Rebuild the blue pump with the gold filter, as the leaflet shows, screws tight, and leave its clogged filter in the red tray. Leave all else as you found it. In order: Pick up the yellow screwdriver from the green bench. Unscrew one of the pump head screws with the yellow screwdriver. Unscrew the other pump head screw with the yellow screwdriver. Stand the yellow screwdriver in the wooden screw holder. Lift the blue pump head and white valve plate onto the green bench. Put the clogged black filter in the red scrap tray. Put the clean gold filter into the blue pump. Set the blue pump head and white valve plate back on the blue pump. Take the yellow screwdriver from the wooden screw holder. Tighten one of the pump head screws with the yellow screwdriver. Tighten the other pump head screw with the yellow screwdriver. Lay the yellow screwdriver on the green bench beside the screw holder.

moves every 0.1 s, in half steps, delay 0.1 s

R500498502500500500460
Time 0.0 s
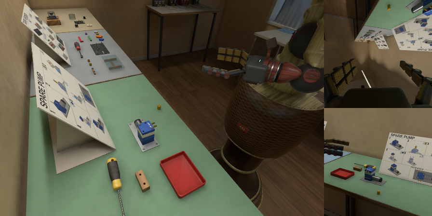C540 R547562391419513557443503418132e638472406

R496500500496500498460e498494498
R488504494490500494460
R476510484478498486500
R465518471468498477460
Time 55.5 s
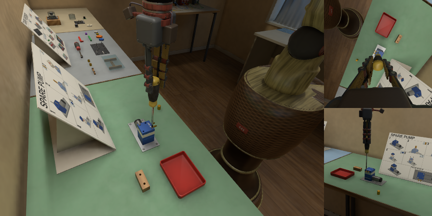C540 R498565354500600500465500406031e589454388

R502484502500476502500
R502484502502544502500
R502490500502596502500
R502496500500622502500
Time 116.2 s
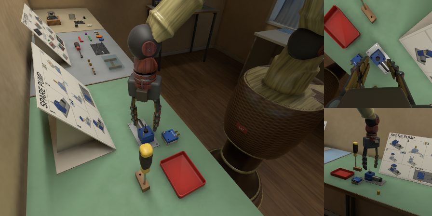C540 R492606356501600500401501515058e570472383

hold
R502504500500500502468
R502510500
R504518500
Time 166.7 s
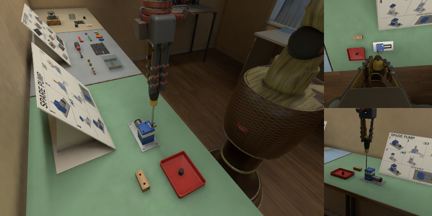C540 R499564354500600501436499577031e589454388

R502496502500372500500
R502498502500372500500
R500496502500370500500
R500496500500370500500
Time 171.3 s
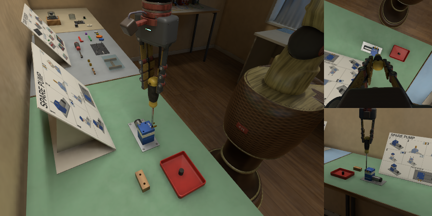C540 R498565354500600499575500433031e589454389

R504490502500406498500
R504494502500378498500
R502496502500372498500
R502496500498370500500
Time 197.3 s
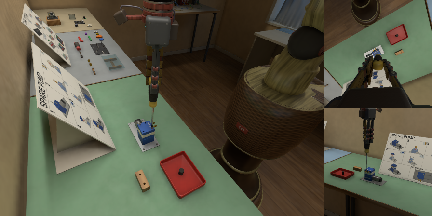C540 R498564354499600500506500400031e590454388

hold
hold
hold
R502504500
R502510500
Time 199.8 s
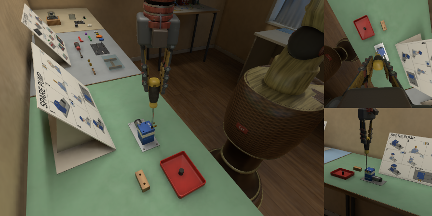C540 R499565354499600502401499486031e589454388

R500480504500476500500
R500484502500454500500
R498490502500442500500
R494494504500438500500
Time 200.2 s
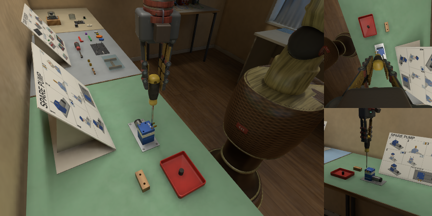C540 R498563354498600501408499460031e590453388

R484496508500438500500
R472496511500440500500
R462498513500440500500
R458498515500438500500
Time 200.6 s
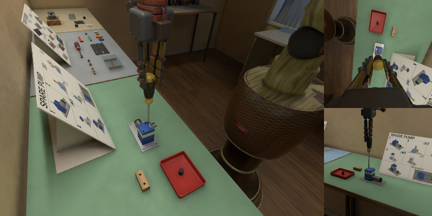C540 R493563355498600501433499426031e586455388

R464498513500438500500
R476496510500440502500
R490496506500440502500
R498494502500442502500
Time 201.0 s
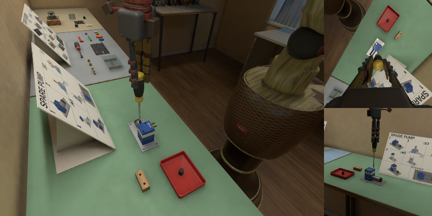C540 R487563357498600500470499405031e582457389

R502494500500462500500
R502496500
hold
hold
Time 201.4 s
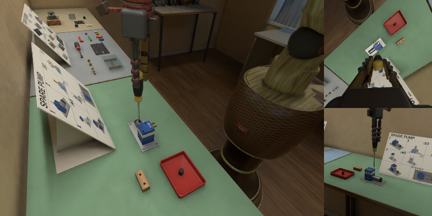C540 R487563357498600500486499401031e582457389

hold
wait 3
R504498502500498500500
R504506502
R504510502
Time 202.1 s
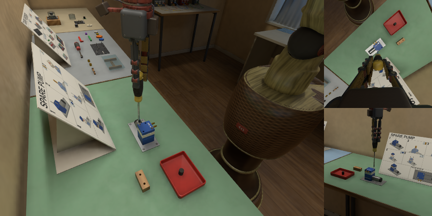C540 R487563357498600500487499401031e582457389

R502508500
hold
hold
R502502502498550500500
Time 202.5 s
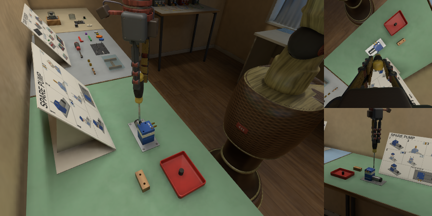C540 R487564357498600500487500401031e581458388

R502504502498600500500
R502502502500628500500
R502502500500628500500
R504502502500628500500
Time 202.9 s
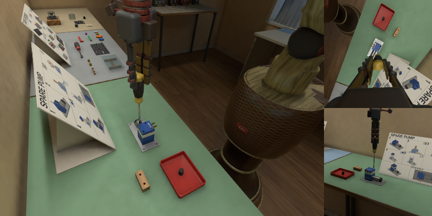C540 R487564357499600500429499429031e581458388

R504502502500630502500
R504502502500630502500
R504502502500630500500
R502502502500630500500
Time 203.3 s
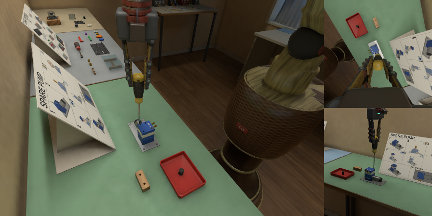C540 R487564357499600501401499511031e581458388

R504502502500630500500
R504502502500628500500
R504502502500628500500
R504502502500630500500
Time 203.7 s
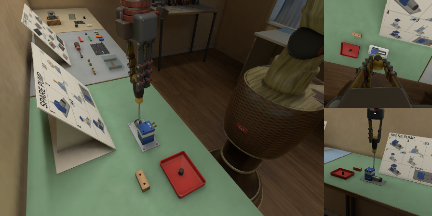C540 R487564357500600501446499584031e580458388

R504502502500630500500
R504502502500630500500
R504502502500630500500
R504502500500630500500
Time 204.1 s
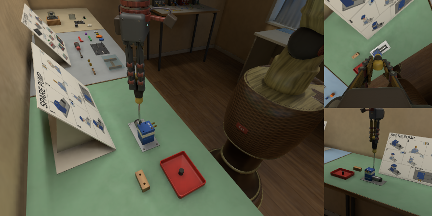C540 R487564357501600500532499595031e580458388

R504502500500630500500
R504502500500630498500
R504502502500630500500
R504502502500630500500
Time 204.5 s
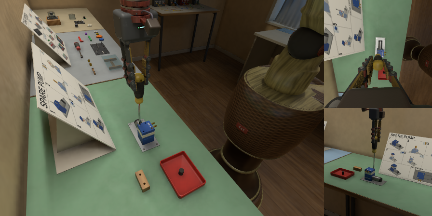C540 R487564357501600499594499534031e580458388

R504502502500630500500
R502502500500628500500
R502500500500620500500
R504494500500580500500
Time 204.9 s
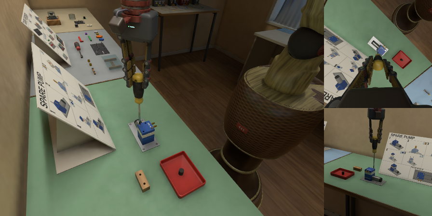C540 R487564357500600499586500449031e581458388

R504488502498526500500
R504488502498458500500
R504490502498406498500
R504496500500378500500
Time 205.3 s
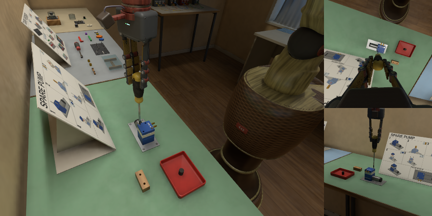C540 R487563357500600498584499446031e581458389

R502496500500372500500
R502496500500370500500
R502496502500370500500
R504496502500372500500
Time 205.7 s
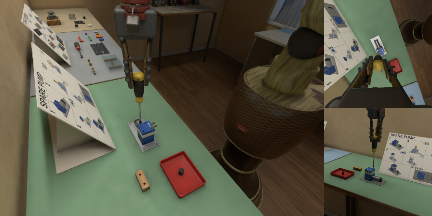C540 R487563357502600499595499531031e580458388

R504496502500372500500
R502496502500372500500
R502496502500370500500
R502496500500370500500
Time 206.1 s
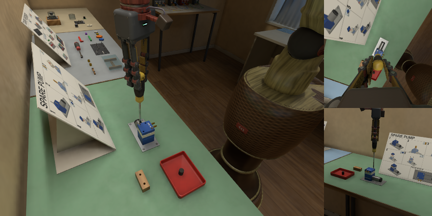C540 R487563358502600500535499593031e580458388

R502496500500372500500
R502496502500372500500
R502496502500370500500
R502496502500370500500
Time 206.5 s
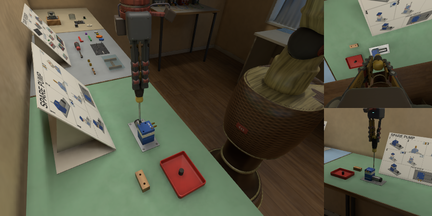C540 R487563358501600501449499586031e581458388

R502496500500372500500
R502496500500372500500
R502496500500370500500
R502498502500370500500
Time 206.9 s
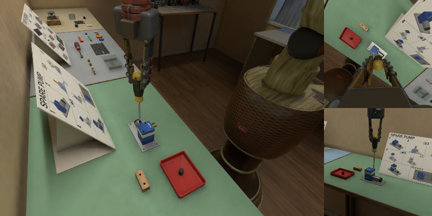C540 R487563358499600501401499514031e581458388

R502498502500374500500
R502496502500392500500
R502496500500416500500
R502496500500452500500
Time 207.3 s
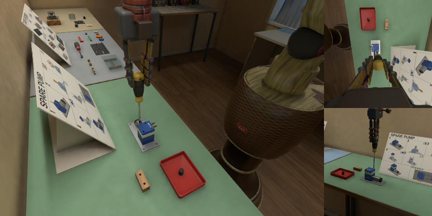C540 R487563358499600500422499438031e582457388

R502496500500480500500
hold
hold
hold
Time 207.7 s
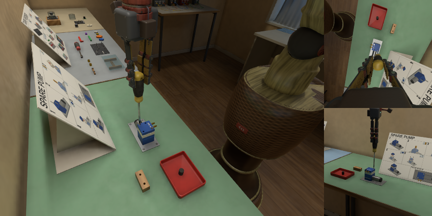C540 R487563358499600500432499427031e582457388

hold
hold
R502496502
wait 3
R502504502
R502510500
R504510500
hold
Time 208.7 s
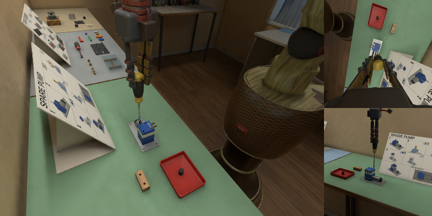C540 R487565358499600500432499427031e581458388

hold
R502502502
hold
R502502502500526500500
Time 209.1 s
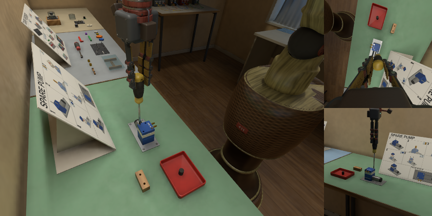C540 R487565358499600500432499427031e581458388

R502502502500572502500
R504502502500608502500
R504502502502622502500
R502502502502624500500
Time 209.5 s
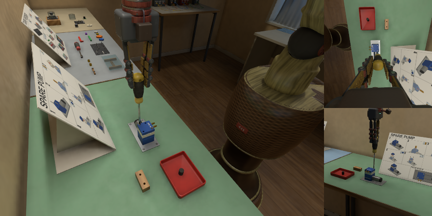C540 R487565358499600501405499470031e581458388

R502502502500626500500
R504502502500626500500
R504502502502626502500
R504502502502626500500
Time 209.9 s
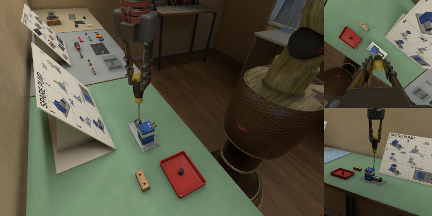C540 R487565357500600501415499553031e580458388

R504502502500626500500
R504502504500626500500
R504502502500626500500
R504502502502626500500
